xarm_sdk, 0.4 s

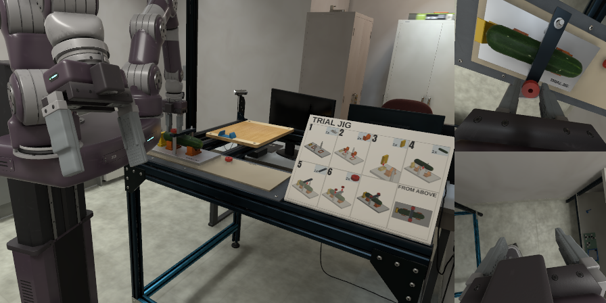R 336 -374 326, 39 -26 -88, -24 -95 17, 94. L 20 506 128, 0 0 -100, 99 -11 0, 38. Base. Camera 593 -724 477, -26 92 -31, 96 28 4
right.set_servo_cartesian([336.3, -374.2, 326.4, 168.8, -25.8, -9.2])
right.set_gripper_position(850)
left.set_servo_cartesian([20.1, 505.7, 128.2, 179.9, -0.2, 83.4])
left.set_gripper_position(339)
base.move(0.0, 0.0, 0.0)

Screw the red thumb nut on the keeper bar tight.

right.set_servo_cartesian([336.4, -374.3, 326.3, 168.8, -25.7, -9.2])
left.set_servo_cartesian([19.9, 506.4, 127.9, 179.8, -0.1, 83.3])
left.set_gripper_position(177)
